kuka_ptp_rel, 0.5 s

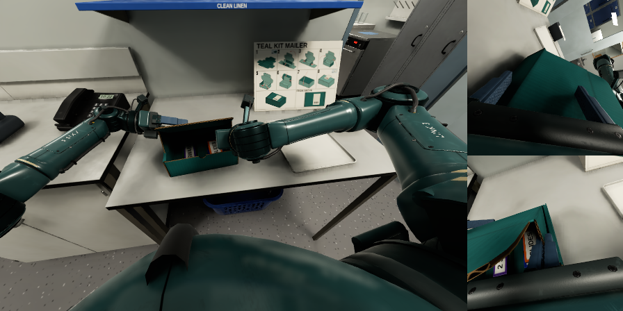R joints 87 41 -95 132 -150 91 100, 476 -126 104, 81 -3 -59, -9 -99 -7, 2. L joints 70 26 -70 59 -38 67 -34, 570 16 102, -10 -96 -27, -67 -14 73, 110. Torso joints 307. Base. Head -17 46. Camera 106 -23 416, 66 -20 -72, -29 -96 0

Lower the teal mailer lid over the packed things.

R: PTP_REL {A1 -0.12, A2 0.06, A3 -0.02, A4 0.20, A5 -0.33, A6 0.16, A7 0.07}
R: GRIP(34.9)
L: PTP_REL {A1 -0.02, A2 0.10, A3 0.01, A4 0.18, A5 0.00, A6 -0.06, A7 0.03}
